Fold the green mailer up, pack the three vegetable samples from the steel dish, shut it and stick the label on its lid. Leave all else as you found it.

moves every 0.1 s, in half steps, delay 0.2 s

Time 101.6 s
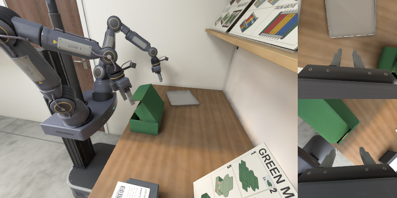C530 R479587394530596501561482423068e392506366 L529609509533594492494494400030e446508512

R529494574474458490500 L549562551506488490500
R535506588478458492500 L538580524
R537512596478458492500 L530592504500498498500
R535512592480460494500 L524594496
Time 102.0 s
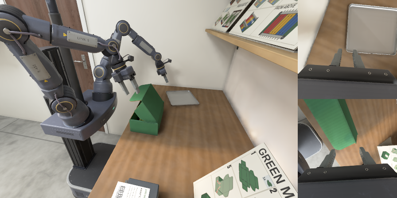C530 R482583403538592491577463448068e398505370 L541616525541591503507500400030e459514512

R523508558488474496500 L514568496
R506502522 L504540496
L498520496
L496520498
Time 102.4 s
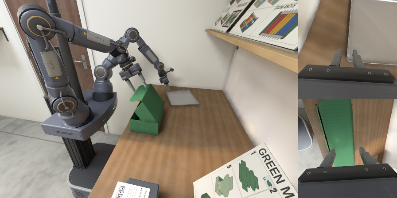C530 R491585423545588489586453480068e411503379 L548637527542591503508500400030e472524514

L498512500
R498500498500500500500
hold
R498498498
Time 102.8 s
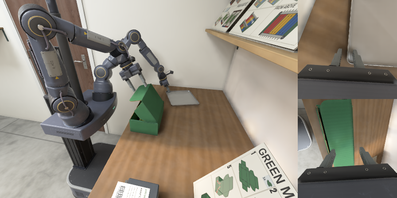C530 R490585423546588490586453480068e411503380 L548641526542591503509500400030e474527515

L498498498
hold
hold
R496498498 L498496496
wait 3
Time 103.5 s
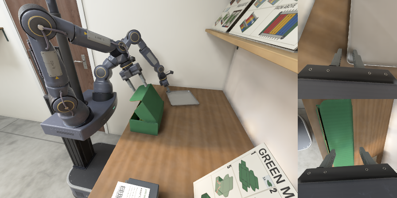C530 R491585423546588489586453480068e411503379 L548641526542591503508500400030e475527514

R504518498 L498498500500500500470
R508540496
R504552496500500498500 L498498498
R496552500e516500522
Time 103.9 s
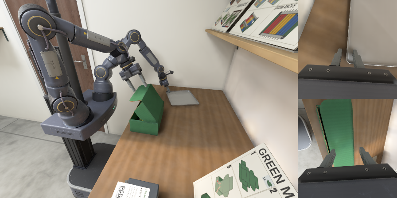C530 R491586423546588490586453480068e411503380 L548641526542591503508500400030e474527514

R492554500500498498500 L496498498
R494554500498498498500 L502498498
R502552498498500496500 L526498490
R508554496 L554498483
